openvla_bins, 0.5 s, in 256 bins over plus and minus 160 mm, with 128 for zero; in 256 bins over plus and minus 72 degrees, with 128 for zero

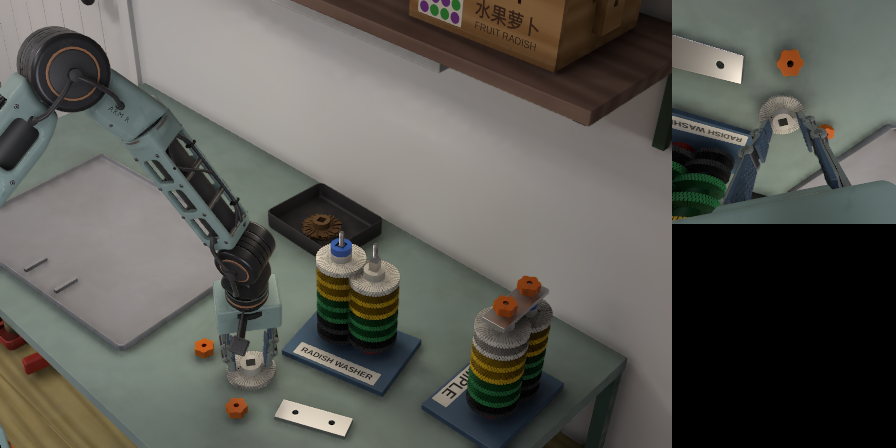R -139 212 1522, -5 62 79, -98 11 -15, 45. Base. Camera 1116, 0 -80 -59

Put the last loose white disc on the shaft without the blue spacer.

128 130 129 128 128 127 10 128 128 128
